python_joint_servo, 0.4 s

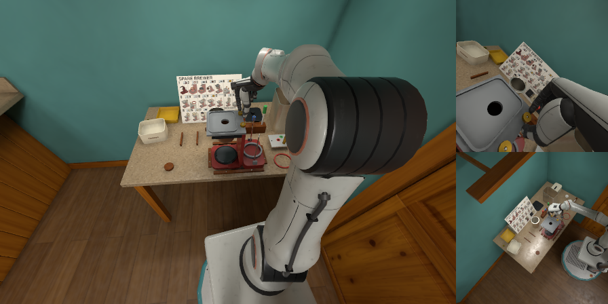R joints 15 4 106 8 42 -43, 638 -85 299, 0 -1 -100, 100 9 0, 18, tips 21 39 177, 22 95 178, 9 61 105, -14 57 94, -31 55 85. Torso joints 474. Base. Camera 16 138 786, 62 -15 -77, -24 -97 0
arm.servo_j([0.255, 0.067, 1.852, 0.148, 0.734, -0.751])
arm.gripper.move(0.018)
arm.move_thumb(0.021, 0.039, 0.177)
arm.move_index(0.022, 0.095, 0.178)
arm.move_middle(0.009, 0.061, 0.105)
arm.move_ring(-0.014, 0.057, 0.094)
arm.move_little(-0.031, 0.055, 0.085)
torso.move(0.474)
base.move(0.000, 0.000, 0.000)

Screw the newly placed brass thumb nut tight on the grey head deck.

arm.servo_j([0.240, 0.103, 1.807, 0.130, 0.742, -0.727])
arm.move_thumb(0.022, 0.040, 0.177)
arm.move_little(-0.030, 0.056, 0.084)
